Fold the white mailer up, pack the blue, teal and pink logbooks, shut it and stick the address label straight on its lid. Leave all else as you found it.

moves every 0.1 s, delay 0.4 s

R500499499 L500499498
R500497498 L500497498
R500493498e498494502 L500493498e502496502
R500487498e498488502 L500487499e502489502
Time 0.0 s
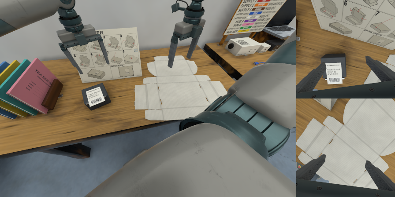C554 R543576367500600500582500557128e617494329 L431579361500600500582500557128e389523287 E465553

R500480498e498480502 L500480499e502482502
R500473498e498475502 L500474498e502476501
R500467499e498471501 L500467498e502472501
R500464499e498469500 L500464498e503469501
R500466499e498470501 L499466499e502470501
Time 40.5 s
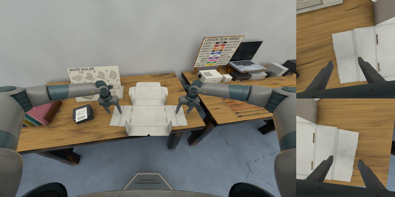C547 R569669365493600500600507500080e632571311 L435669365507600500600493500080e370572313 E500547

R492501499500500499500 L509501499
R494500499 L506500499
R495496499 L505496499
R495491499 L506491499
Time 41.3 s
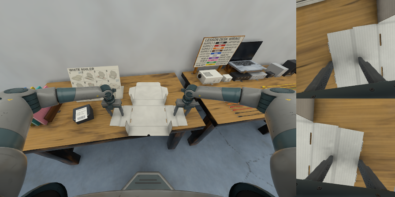C547 R566672365496600500600504499081e629572313 L437672365504600500600496500081e373573315 E500547

R479473499 L521472499
R477475499 L523475499
R480482499 L520482499
R487491499500499503500 L513492499
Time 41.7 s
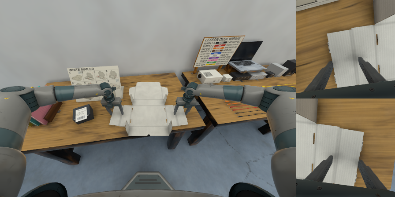C547 R565665365497600500600503499082e629569314 L439665365504600500600496500081e372570316 E500547

R499502499500499505500 L501503499501500495500
R510511499500499508500 L491511499501500492500
R517517500500500512500 L484517499501500488500
R519521500500500514500 L482521499500500486500
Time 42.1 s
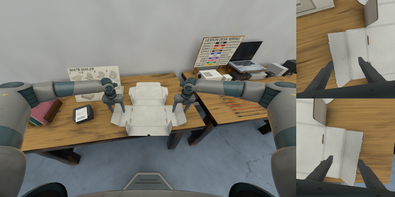C547 R560659365497600500600503499081e628567316 L443658365503600500600497500081e374567318 E500547

R517523499500500515500 L483523499500500485500
R515523499500500516500 L485523499500500484500
R508515499501500517500 L492515499500500483500
R500505499501500518497 L500505499500500482497
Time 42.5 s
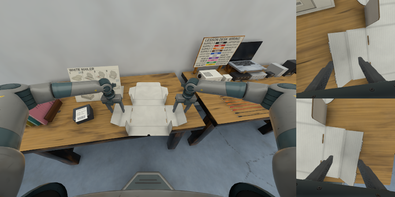C547 R564662365490600500600510500081e633569311 L440662365510599500599490500080e369570313 E500547

R494490499501500518500 L505490499501500482500
R492478500501500517500 L508478499501500483495
R490466500500500515500e511495489 L510467500501500484500e489495488
R485460499500500514500e508492493 L515460499500500486500
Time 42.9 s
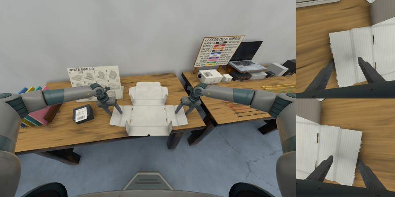C547 R567669364473596499596527500080e639574303 L436668365527596499596473500080e363575305 E500547

R476457499500500512500 L524456500500500488500
R466458499500500509497 L533458499500500491500
R455465499500500506500 L545465499
R446473499 L554473499
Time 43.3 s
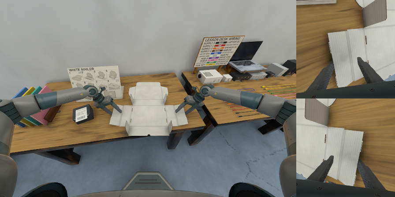C547 R565662365456590500590544500077e643574298 L438662365544590500590456500075e358574300 E500547

R443483498500500497500 L558482499500500503500
R441490498500500491500e464489541 L559490499500500509500
R440495498500500486500 L560495499500500513500e549489549
R439499498500500484500 L561499499500500515500e557486552
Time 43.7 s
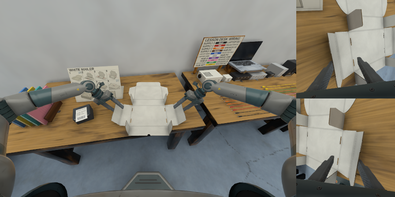C547 R555650365448585500585552500075e641572301 L448650365552585500585448500075e360572303 E500547

R439504498500500487500 L561504499500500513500e558492547
R442510498500500491500 L558509498501500509500
R457510498 L543510498
R478505498 L522506498
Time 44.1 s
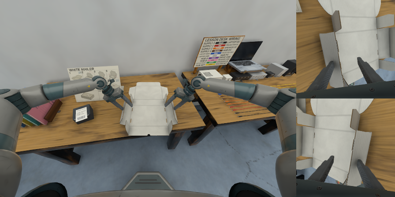C547 R537646365457590500590543500075e629568314 L467646365544590500590456500075e373569316 E500547

R508496499 L492496498
R533487499 L467487498500500500500
R551483499 L450483498
R558483499 L442483498
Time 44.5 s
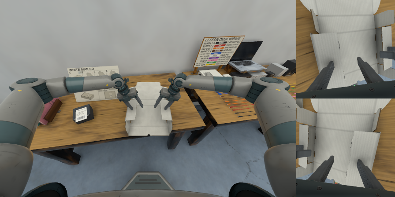C547 R520649365466594500594534500074e615567324 L483648365535594500594465500075e386568326 E500547

R561484499 L439484499
R561483499500500499500 L440484497500500501500e464488472
R554473500500500493500 L452477489500500505500e474480480
R543462501500501487513 L469470479500500510463
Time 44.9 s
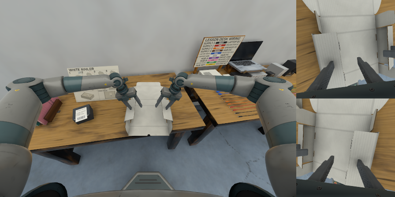C547 R529645365466594500594534500074e625565318 L474645365534594500594466500075e377566320 E500547

R526464505499506486500 L489470471500500513500
R513476509498513488517 L505476468501500512460
R502489513498519492500 L518485466503500510462
R495498516498522495500 L528493466504499508500
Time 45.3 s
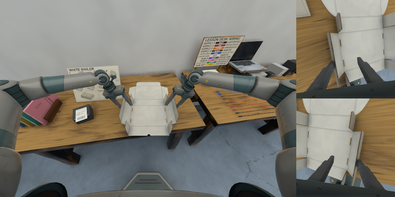C547 R549637365471596500596529500083e634559311 L456638362531595501595469499063e367560313 E500547

R492502517498523497500e480496517 L536499465505499507500
R490504516498524497500 L540502465505499506500
R490504516498524497500 L543504465505500506500
R490504516498524497500 L543505465505500505500e544501530
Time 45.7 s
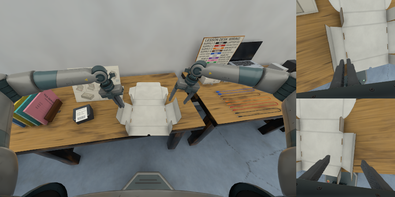C547 R552632368480598501597520486100e631555315 L458632354520598503598480499000e370555316 E500547

R490504517498524498500 L544505465505500505500
R490504517498523498500 L544505465505500505500
R490504516498523498500 L544506464505500505500
R489504516498523497500 L544506465505499505500
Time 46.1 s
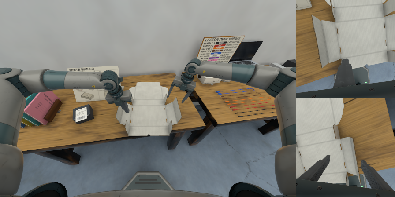C547 R549633373484599503591516461100e625553319 L471633343513599508599487499000e381555324 E500547

R489504516498524497500 L545506466505499505500
R489504516498524497500 L545507468505499505500e573509523
R489504516498524498500 L546508470504500504500e572508519
R489504516498524498500 L547510473504500503500
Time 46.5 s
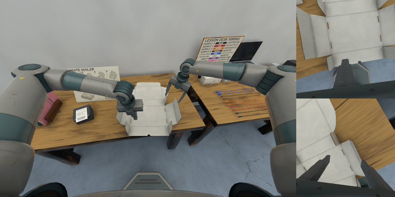C547 R546635379488599504578512438100e618554324 L484636332507599514600493499000e399557334 E500547

R489504516498524498500 L549512478
R489504516498524497500 L550514482
R489504516498523497500 L551515486
R489504516498523497500 L552517487500500500500
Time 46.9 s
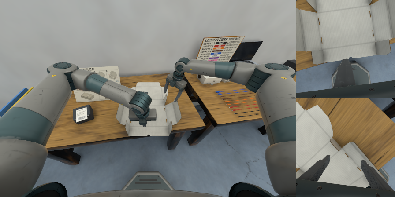C547 R542636385492600504557507418100e611554328 L500638322501598520600499500000e422559340 E500547

R489504516498523497500 L553518489
R489504515498524497500 L553518490
R489504515498524497500 L553518490
R489503515499523497500 L550517491
